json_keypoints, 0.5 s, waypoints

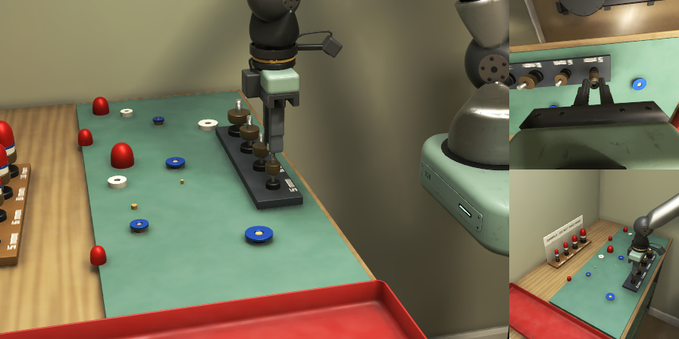R 439 51 965, 0 0 -100, 0 100 0, 18. Camera 738 1160 1435, -22 -89 -41, -97 24 -1
{"arm": {"points": [439.5, 50.6, 1085.3, 439.5, 32.1, 965.2, 439.3, 69.8, 965.3]}}

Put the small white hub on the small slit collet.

{"arm": {"points": [440.6, 50.4, 1079.5, 440.7, 40.5, 959.5, 440.6, 60.9, 959.5]}}
